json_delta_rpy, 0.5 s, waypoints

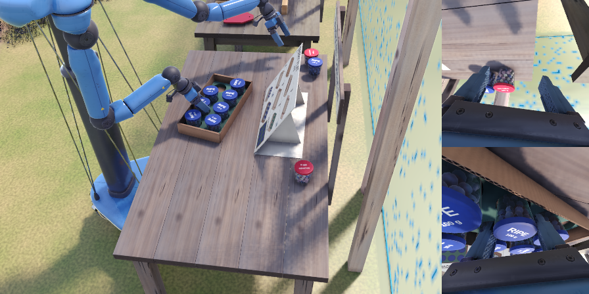R 382 57 63, 44 29 -85, -55 83 -1, 68. L 670 552 107, 53 -11 -84, 22 98 0, 88. Base. Camera 873 -1376 1304, -20 68 -71, 97 22 -7

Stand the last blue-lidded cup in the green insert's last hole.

{"right": {"position": {"x": 1.2, "y": -0.5, "z": 19.6}, "rotation": {"roll": -0.1, "pitch": 0.1, "yaw": -0.3}, "grip": 0.82}, "left": {"position": {"x": 1.0, "y": -0.1, "z": -0.5}, "rotation": {"roll": -0.2, "pitch": 0.2, "yaw": 0.6}}, "base": {"forward": 0.2, "left": 0.1, "turn_left": 0.0}}
